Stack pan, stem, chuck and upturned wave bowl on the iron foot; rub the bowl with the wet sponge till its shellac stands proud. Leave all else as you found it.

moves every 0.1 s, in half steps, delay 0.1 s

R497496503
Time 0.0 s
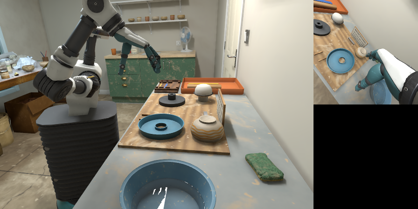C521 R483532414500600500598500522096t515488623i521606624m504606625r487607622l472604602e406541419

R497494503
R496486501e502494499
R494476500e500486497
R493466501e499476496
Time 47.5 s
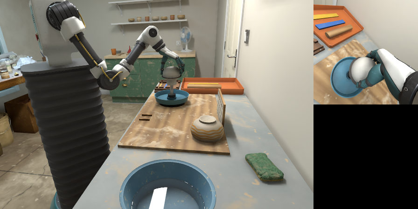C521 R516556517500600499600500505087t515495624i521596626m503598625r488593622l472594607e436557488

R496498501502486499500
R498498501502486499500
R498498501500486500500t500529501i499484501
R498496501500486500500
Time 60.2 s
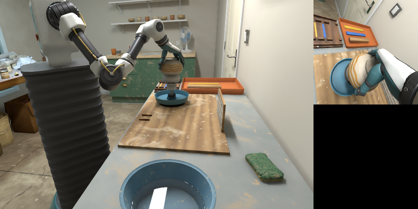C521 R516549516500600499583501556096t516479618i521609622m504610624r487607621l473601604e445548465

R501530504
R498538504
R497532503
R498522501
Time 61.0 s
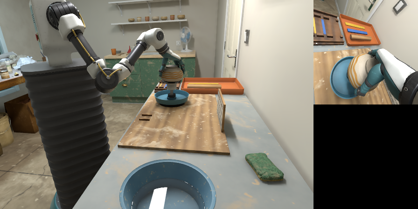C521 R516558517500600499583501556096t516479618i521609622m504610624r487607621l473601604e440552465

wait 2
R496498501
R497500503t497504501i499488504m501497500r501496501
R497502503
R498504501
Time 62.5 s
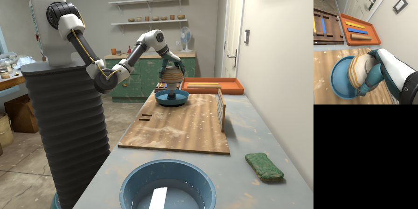C521 R516560517500600499583500556096t515478617i521609623m504610623r488607621l473601604e439552465

Rt498501501i500498501m500499500r500499500l500501500
Rt499499500i500502499m500502499r500502499
Rt499498498i500504498m500504498r500503498l500502499
Rt500496497i500506496m500507496l500505497
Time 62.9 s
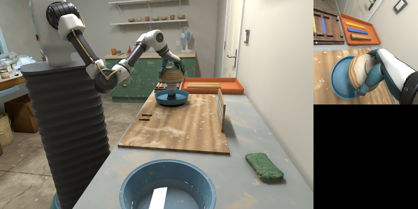C521 R516560517500600499583500556096t515476617i522611622m504611622r488608621l473602604e439552465

Rt501488490i499520484m500516489r500521485l498520483
R498496501t500489490i499516487m500513490
Ri500510492
Rt501493494i500503497m500506495r500505495
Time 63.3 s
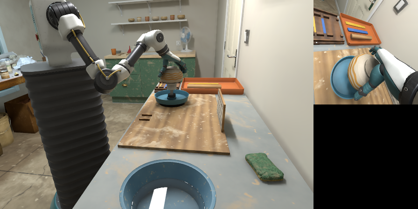C521 R516560517500600499583501556096t515467610i521628608m504626612r488628607l471619591e439552465

Rt500499498r500502498
R498486501t500505505i500494505m500496504r500496504l500498502
R498466501i500495504m500495504r500496504
R498444501i500495504m500495504r500495504l500499501
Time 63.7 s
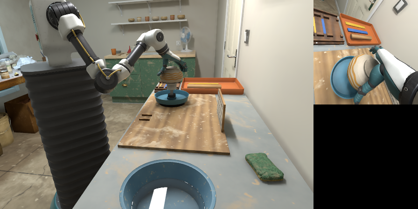C521 R516558517500600499583500556096t515466609i521626610m504627612r488628607l471618592e440552465

R497430503t500504503i500496503m500496503r500495504
R497428503
R498444501t500503502i500498502
R498464501t500501500
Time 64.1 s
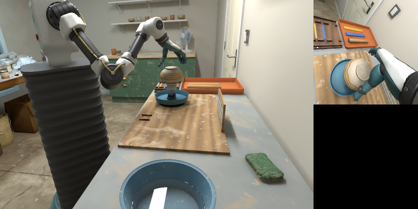C521 R516545517500600499583500556096t515471613i521622614m504622615r488622612l472617593e446548466

R498476501t500499500
R498486501t500501500i500498501m500499500
R497492503i500499500m500500501
R497496503
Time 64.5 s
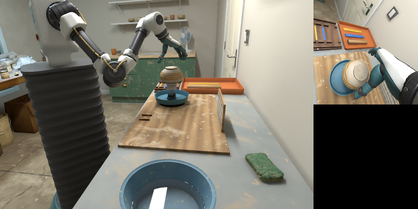C521 R516541517500600499583501556096t515474614i521620615m504621615r488622612l472617593e449545466

Ri500501500
hold
Rm500500499
Rt502499500
R500498503
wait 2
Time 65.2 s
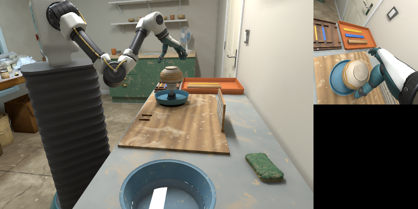C521 R516541517500600499583501556096t515473614i521621615m504622615r488622612l471617593e449546466

hold
B499499501
B498496503
B495491506
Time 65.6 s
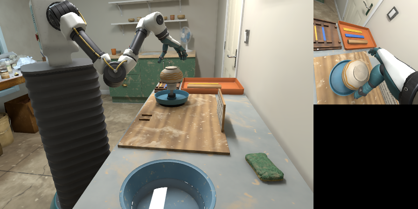C521 R516541517500600499583501556096t515473614i521621615m504622615r488622612l471617593e450546466

B492486510
B489481514
B486476518
B484473521
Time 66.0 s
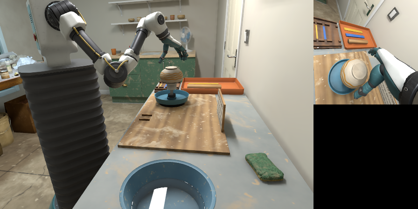C521 R517541514500600499581501558096t515473614i521621615m504622615r488622612l471617593e451545461

B482469523
B481467525
B479464527
B478462528
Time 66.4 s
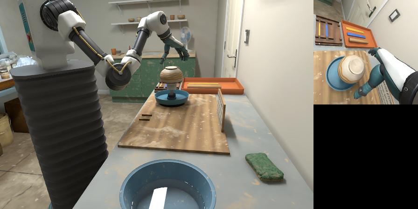C521 R518541509500600499577501564096t515473614i521621615m504622615r488622612l471617593e456545453

B477460529
B478461529
B478462529
B479462528
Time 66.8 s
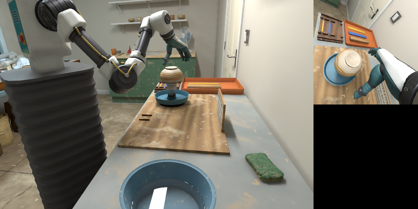C521 R520541501500600499570501571096t515473614i521621615m504622615r488622612l471617593e465546439

B480465527
B481467525
B482469523
B484473520
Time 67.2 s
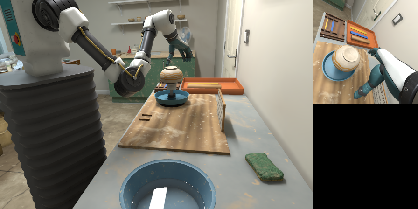C521 R522541497500600499565501576096t515473614i521621615m504622615r488622612l471617593e470546432

B487478517
B490482514
R495498507500500500500 B492486510
B495491506
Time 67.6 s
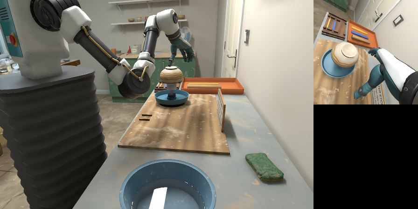C521 R524541493500600499562500579096t515473614i521621615m504622615r488622612l471617593e475546426

hold
hold
hold
hold
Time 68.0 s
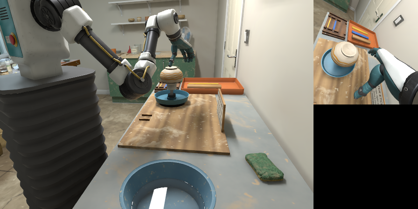C521 R524541493500600500561500579096t515473614i521621615m504622615r488622612l471617593e477546424

hold
hold
hold
hold
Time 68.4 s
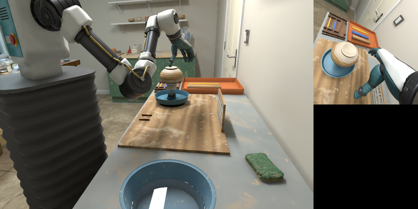C521 R524542493500600499561501579096t515473614i521621615m504622615r488622612l471617593e477546424

hold
R507506481496516498500
R519518455493532498500
R528530431492546497500
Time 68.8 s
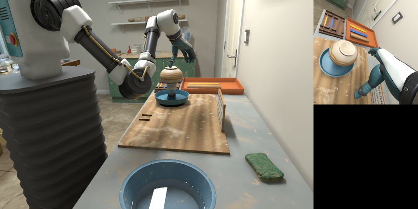C521 R526544488500600497570502572096t515473614i521621615m504622615r488622612l472617593e477546420

R535534418490556495500
R538534412490560495500
R538534415492560494500
R539534414492560491500
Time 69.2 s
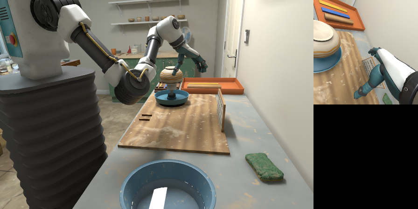C521 R534551472501600492591503542096t515473614i521621615m504622615r488622612l472617593e476544409

R541534412494560490500
R545534411498560489500
R548536409500560487500
R551536406500558487500
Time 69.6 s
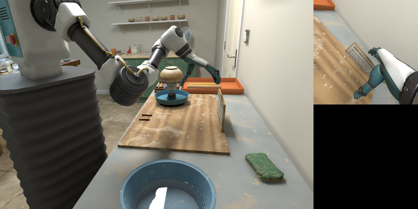C521 R543559454503599489600497499096t515473614i521621615m504622615r488622612l472617593e475540396

R553538402501560489500
R553538399505560488500
R551538396507558489500
R549534395508556488500
